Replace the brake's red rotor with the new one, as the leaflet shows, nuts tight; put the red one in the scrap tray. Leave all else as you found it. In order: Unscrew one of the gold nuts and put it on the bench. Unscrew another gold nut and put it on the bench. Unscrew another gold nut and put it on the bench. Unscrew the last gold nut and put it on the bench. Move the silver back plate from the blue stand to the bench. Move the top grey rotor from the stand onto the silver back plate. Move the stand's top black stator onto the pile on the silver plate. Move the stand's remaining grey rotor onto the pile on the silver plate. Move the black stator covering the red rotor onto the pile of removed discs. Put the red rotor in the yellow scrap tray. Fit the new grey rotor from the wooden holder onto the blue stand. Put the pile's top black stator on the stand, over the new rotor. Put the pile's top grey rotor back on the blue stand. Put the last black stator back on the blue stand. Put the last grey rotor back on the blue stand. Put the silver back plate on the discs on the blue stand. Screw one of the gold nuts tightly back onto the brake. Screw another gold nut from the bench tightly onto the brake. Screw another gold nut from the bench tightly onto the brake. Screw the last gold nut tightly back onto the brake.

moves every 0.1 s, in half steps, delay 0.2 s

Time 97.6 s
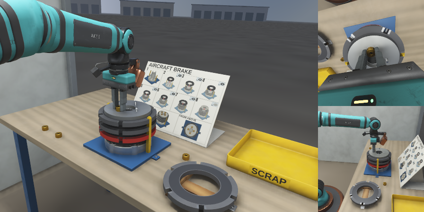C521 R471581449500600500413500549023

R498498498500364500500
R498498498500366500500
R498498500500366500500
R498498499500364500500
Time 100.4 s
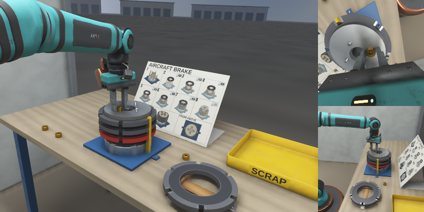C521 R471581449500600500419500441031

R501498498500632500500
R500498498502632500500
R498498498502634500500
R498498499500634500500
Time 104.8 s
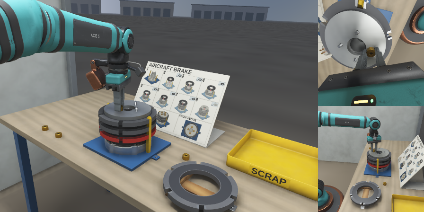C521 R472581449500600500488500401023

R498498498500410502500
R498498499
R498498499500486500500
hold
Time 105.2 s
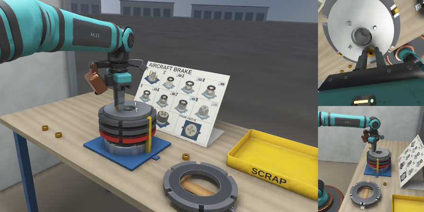C521 R471580449500600500550500413023

hold
R499486497
R497474498
R486462503500506500500
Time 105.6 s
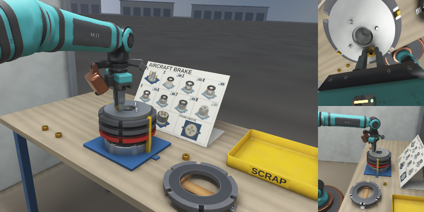C521 R471580449500600500555500416023

R470458509500514500500
R437466524500526500500
R406480534500534500500
R383498542500540500500
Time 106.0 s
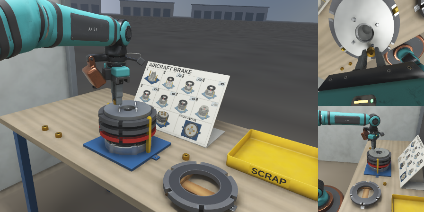C521 R468575450500600500551500414023

R373514545499544502500
R373530545501548503500
R378544543501550503500
R389564540502554500500
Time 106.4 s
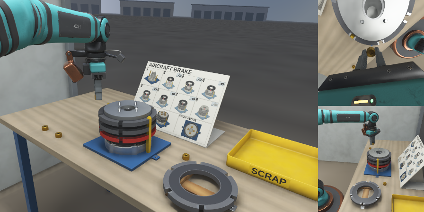C521 R449575458501600500528499404023

R400582535502554500500
R417600530502556502500
R432614523502554502500
R453626515500552502500
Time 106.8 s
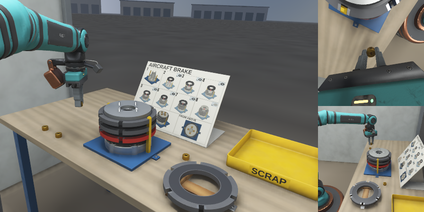C521 R430586465501600500497500400023

R467628509500548500500
R482618504500538502500
R492600500503526501500
R499572498503514501500
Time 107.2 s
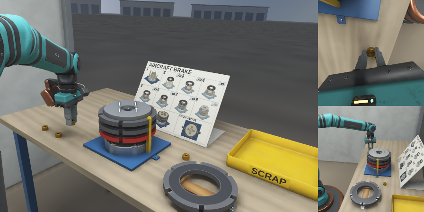C521 R422608468500600500467500406023

R501548497
R501524497500502500500
hold
R501500497
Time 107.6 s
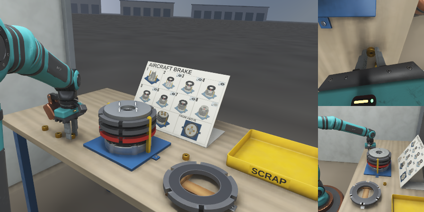C521 R421621468500600500458500409023

hold
hold
R501500497500500500511
hold
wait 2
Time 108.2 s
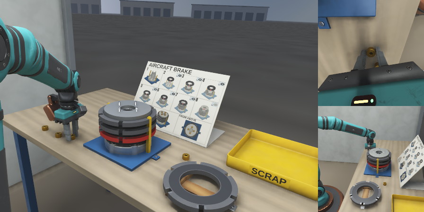C521 R421622468500600500458500409034

R501490497
R502480499
R502462499
R500442500500504500500
R501418497500510500500
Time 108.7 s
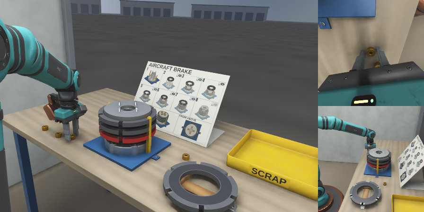C521 R421620468500600500458500409034

R503394497500516500500
R507376497500522500500
R512366496500524500500
R519364496500526500500
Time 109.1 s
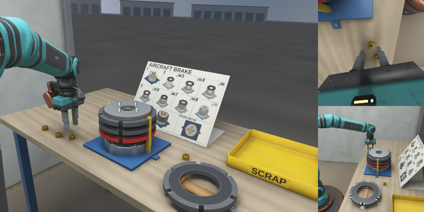C521 R421606468500600500453500412034

R524364497500526500500
R533366495500528500500
R541370492500530500500
R554374491500532500500
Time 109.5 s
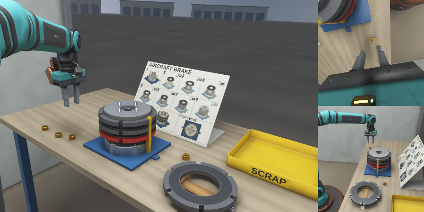C521 R424583468500600500440500420034

R567382489500532500500
R584394489500532500539
R599410486499532499500
R614432484498532499500
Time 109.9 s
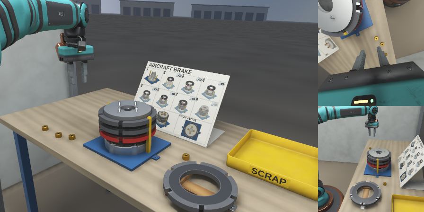C521 R434561467500600500426500433034

R625454483498530499500
R632476482500528500500
R635492481501526498500
R634512480501528498500
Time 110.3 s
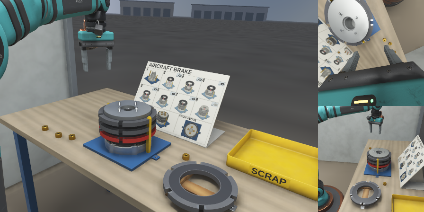C521 R453550465499600500414500448073

R629530482499528497500
R619554483499530497500
R606578486499532497500
R583600488501532498500
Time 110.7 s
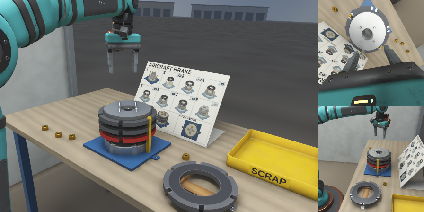C521 R476552462500600500407500463073

R557614491500530500500
R533614494500524500500
R513602497500516498500
R505580497500508498500
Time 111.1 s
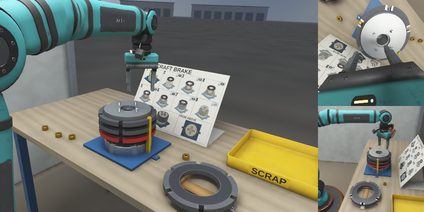C521 R490569460499600500402499482073

R498558498
R498536498
hold
hold
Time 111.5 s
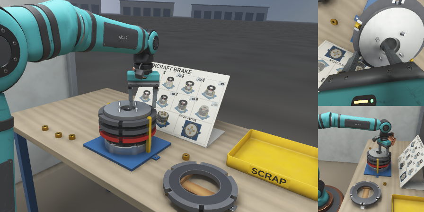C521 R491583460500600500401500487073

hold
hold
R498498498500500500460
R498498498500500500460
R498498498500500500460
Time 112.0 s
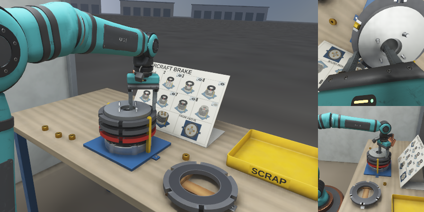C521 R491585460500600500401500487073

R500498500500500500490
R500492500500500500490
R500480498500500500490
R498464498
R496448497
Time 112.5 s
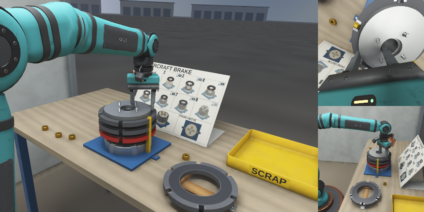C521 R491585460500600500401500487061

R494440501
R491434505
R475444523
R451460550
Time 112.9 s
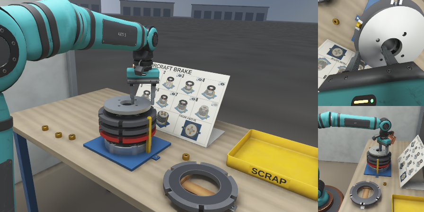C521 R491578460501600500401501487061

R425478577
R407490592
R400494598
R398494600
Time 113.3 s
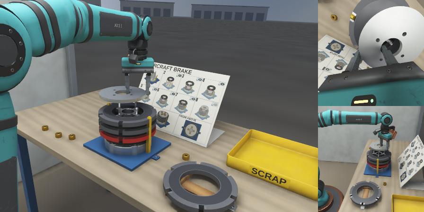C521 R485572467501600500401501487061

R400498600
R400502600
R402514598
R403528596
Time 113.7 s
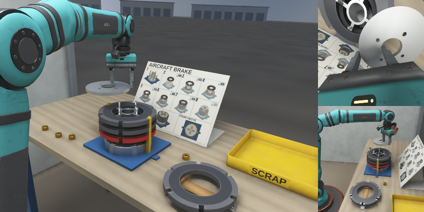C521 R468571484501600500401501487061

R409548591
R416568584
R428588571
R440604559
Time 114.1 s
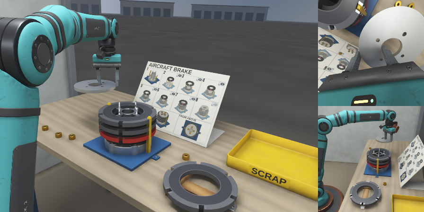C521 R451576501501600500401501487061

R454616544
R468626532
R479626521
R489620511
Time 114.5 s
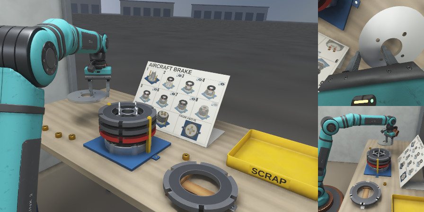C521 R440594513501600500401501487061

R496600503
R498570500
R500538498
R500514498
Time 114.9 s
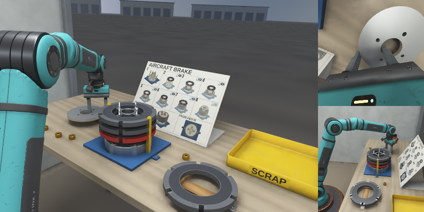C521 R437616516501600500401501487061

hold
hold
hold
R500500498500500500512
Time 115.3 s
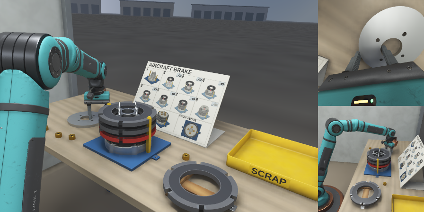C521 R436621516500600500401500487061

hold
hold
R502498498
R502490498
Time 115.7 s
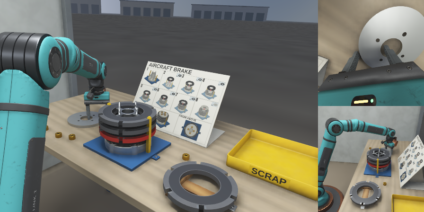C521 R436622516500600500401500486073

R502480498
R500460498
R501436496
R503408494
R505384493
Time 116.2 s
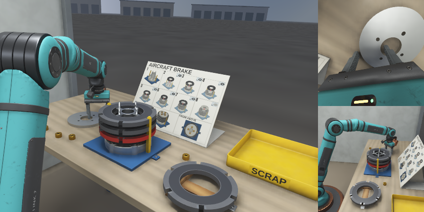C521 R437619516500600500401500487073

R509368491
R514362488
R519362482
R525366477
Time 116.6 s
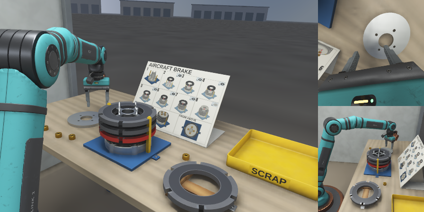C521 R437601516500600500401500487073

R533368468
R542372461
R551380450500500500487
R562390444
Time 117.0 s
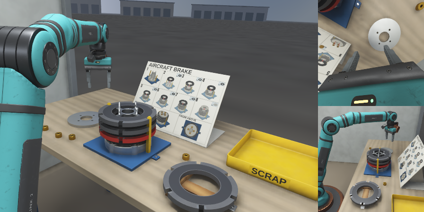C521 R441578512500600500401500487073

R572404433500500500500
R581418424
R588438417
R595454412
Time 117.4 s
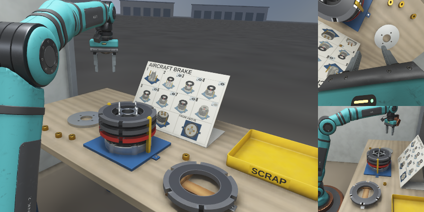C521 R451559503500600500401500487060

R599472409
R601484407
R602500405
R601512407
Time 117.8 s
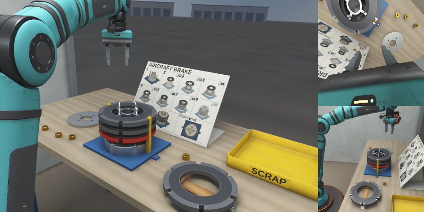C521 R467550489500600500401500487060

R597532410
R590550415
R579574426
R563596440
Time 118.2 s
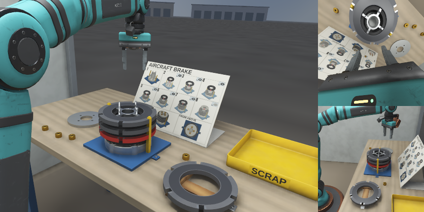C521 R485552473500600500401500487060

R544608458
R526610475
R510600487
R503588494
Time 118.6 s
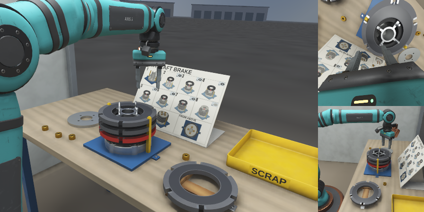C521 R497567462500600500401500487060

R498572498
R498554498
R498536498
hold
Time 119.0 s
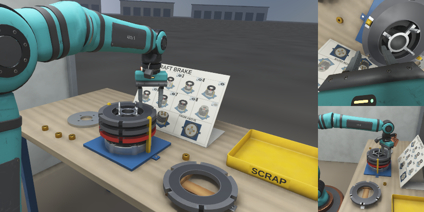C521 R498584461500600500401500487060

hold
hold
hold
R498498500500500500460
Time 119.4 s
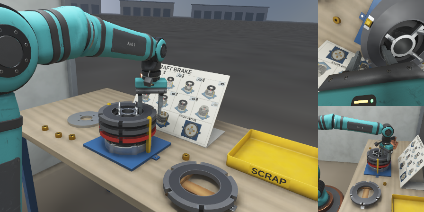C521 R498589461500600500401500487060

R498498500500500500460
R498498500500500500460
R498498498500500500490
R498492498500500500490
R498482498500500500490
R498466498
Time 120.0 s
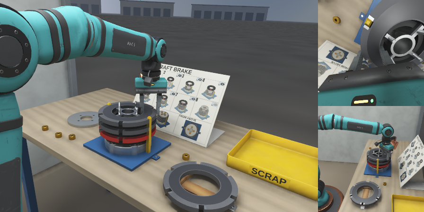C521 R498589461500600500401500486048

R496450497
R498440498
R498434500
R495436503
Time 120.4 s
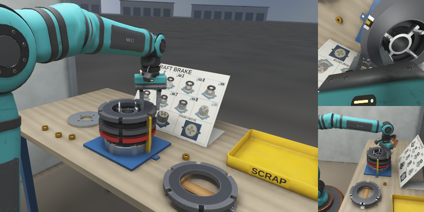C521 R498584461502600500401502486048

R486438510
R468452528
R442468555
R421482578
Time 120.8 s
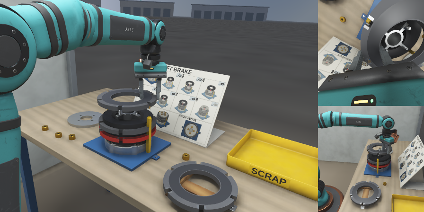C521 R497574462501600500401501486048

R407492592
R402494596
R402494596
R403496596
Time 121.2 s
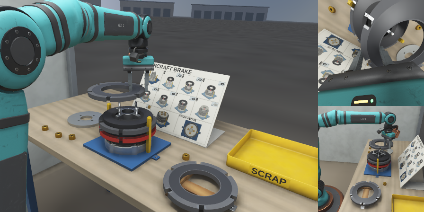C521 R484571475502600500401502487048

R402500598
R402510596
R405524594
R410542589
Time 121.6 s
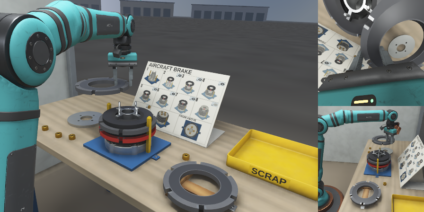C521 R468572492502600500401502487048

R417562582
R428582571
R440598559
R454612546
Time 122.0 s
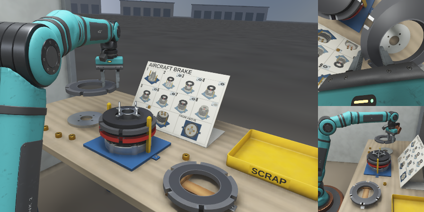C521 R453580508502600500401502487048

R465620534
R477620521
R487614510
R494594503
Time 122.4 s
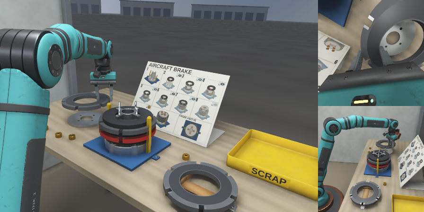C521 R445601516502600500401502487048

R498566498
R500536498
R501512496
hold
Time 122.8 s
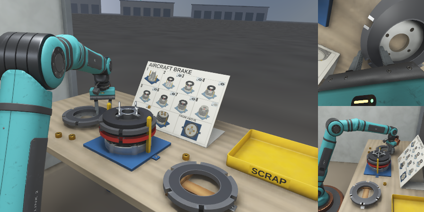C521 R443617517502600500401502487048

hold
R500496498
hold
R500500498500500500512
hold
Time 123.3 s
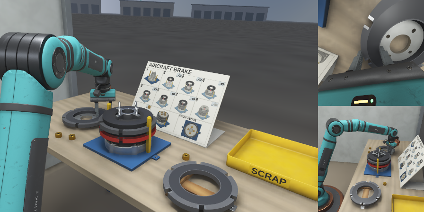C521 R443618517500600500401500486048

hold
hold
R500492498
R500480498
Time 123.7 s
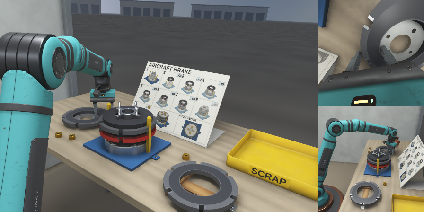C521 R443619517501600500401501486060

R500460498
R502438498
R503412496
R505388495
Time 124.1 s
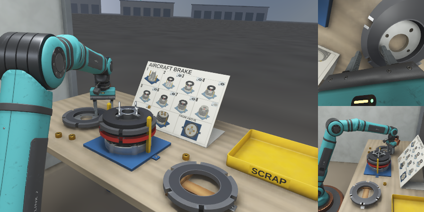C521 R443615517501600500401501486060

R507368491
R512360486
R517360480
R522364475
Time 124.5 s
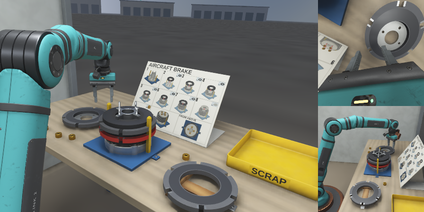C521 R444596517501600500401501486060

R531368466
R538372457
R550380444500500500495
R560392434
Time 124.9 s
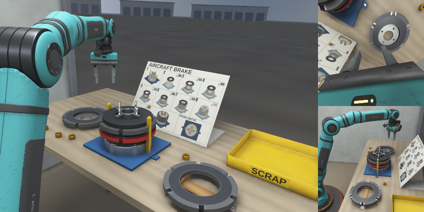C521 R448573512501600500401501486060

R569410421
R579426412
R584448402
R591466399
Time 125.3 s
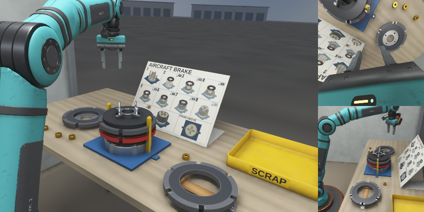C521 R458555501500600500401500486055

R591486395
R593500396500500500500
R591518397
R588534401
